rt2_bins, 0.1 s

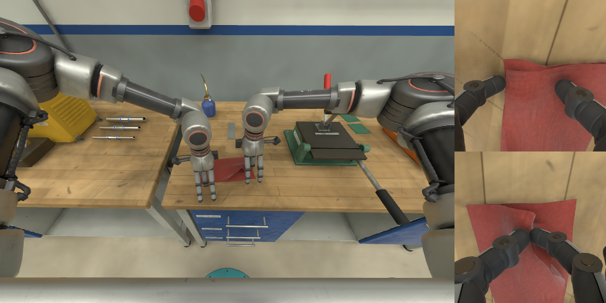R 497 -85 43, 0 0 -100, -99 -14 0, 0, tips 0 -10 146, 23 78 145, 0 7 148, -23 78 145. L 454 84 20, 2 0 -100, 99 15 2, 44, tips 0 32 145, 23 -100 131, 0 -30 146, -23 -103 129. Base. Head 0 48. Camera 129 0 520, 67 0 -74, 0 -100 0

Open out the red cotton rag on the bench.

0 128 128 128 128 128 128 255 128 128 128 128 128 128 128 128 128 128 128 128 128 128 128 128 127 128 179 128 127 128 128 128 128 128 129 128 128 128 128 128 128 128 128 128
